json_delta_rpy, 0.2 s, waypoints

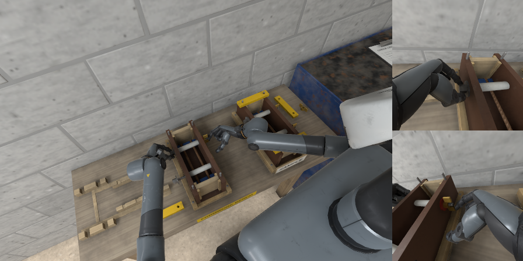R 541 -92 66, 2 77 -63, 98 -15 -16, 41, tips 17 5 124, 27 81 125, 6 44 75, -13 40 67. L 606 107 84, -10 -63 -77, -99 -1 14, 11, tips 17 -25 124, 25 -59 126, 6 -45 63, -14 -43 56. Base. Camera 99 185 931, 52 -24 -82, -53 -84 -10

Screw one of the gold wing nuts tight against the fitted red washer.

{"right": {"position": {"x": -9.9, "y": -24.6, "z": 12.1}, "rotation": {"roll": 0.4, "pitch": 0.6, "yaw": 0.2}, "grip": 0.31, "thumb": {"thumb_x": 0.1, "thumb_y": -0.4, "thumb_z": 0.0}, "index": {"index_x": -1.8, "index_y": -19.8, "index_z": -3.9}, "middle": {"middle_x": 0.0, "middle_y": 0.2, "middle_z": -0.8}, "ring": {"ring_x": 0.0, "ring_y": 0.0, "ring_z": 0.1}}, "left": {"position": {"x": -2.8, "y": -1.2, "z": 4.8}, "rotation": {"roll": -0.3, "pitch": -0.8, "yaw": -0.5}, "grip": 0.21, "thumb": {"thumb_x": 0.0, "thumb_y": 8.0, "thumb_z": -1.0}, "index": {"index_x": 1.0, "index_y": -12.0, "index_z": -1.0}, "middle": {"middle_x": 0.0, "middle_y": 0.5, "middle_z": 4.5}, "ring": {"ring_x": 0.0, "ring_y": 1.0, "ring_z": 4.0}}, "base": {"forward": -0.3, "left": 0.0, "turn_left": -0.1}}
